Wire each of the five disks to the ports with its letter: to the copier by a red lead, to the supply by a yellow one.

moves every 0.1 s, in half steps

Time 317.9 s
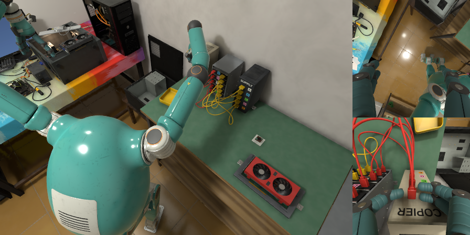C552 R522689490510599507425503566026t500478629i512520630m488523631e515645413 L340627442500600500597500474126t500575645i512426647m488426647e313605384

R498498499t500497501i500504501
R491486490t500491501i500510501m500507500
R481470479t500491500
R470456468i500507500e522466474
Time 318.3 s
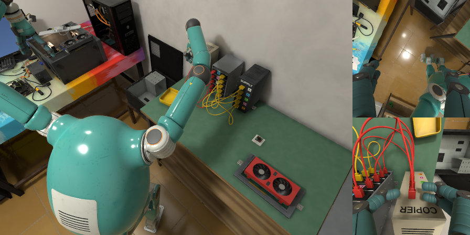C552 R519685487510599507425503566041t500470630i512528631m488529630e517643411 L340627443500600500597500474126t500575645i512426647m488426647e313605384

R459448459e523462471
R448454448
R440464440
R439472438
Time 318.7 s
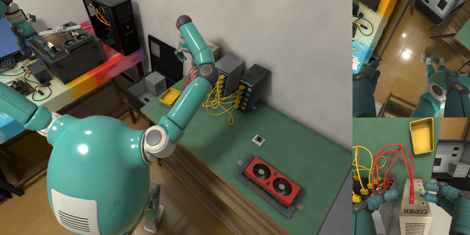C552 R507676475510599507425503566045t500468629i512530631m488530630e523636403 L340627442500600500597500474126t500575645i512426647m488426647e313605384

R439474440
R444478446
R454482455e507482483
R466488466e503484488
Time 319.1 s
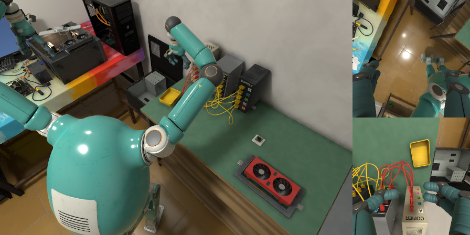C552 R496671464510599507425503566045t500468629i512530631m488530630e527633398 L340626442500600500596500474126t500575645i512426647m488426647e313605384

R477492477
R489496489
hold
hold
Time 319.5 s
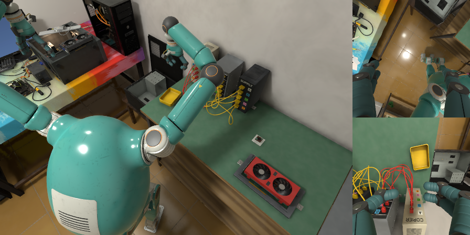C552 R493670462510599507425503566045t500468629i512530631m488530630e527632397 L340627443500600500597500474126t500575645i512426647m488426647e313605384

hold
hold
hold
hold
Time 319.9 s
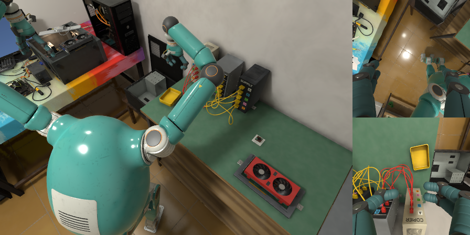C552 R493670462509599507425503566045t500468629i512530631m488530630e527632397 L340627442500600500597500474126t500575645i512426647m488426647e313605384

hold
hold
hold
hold
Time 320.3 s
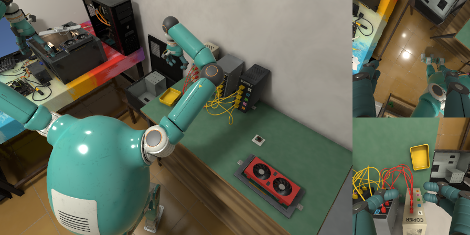C552 R494670462510599507425503566045t500468629i512530631m488530630e527632397 L340627442500600500597500474126t500575645i512426647m488426647e313605384

done
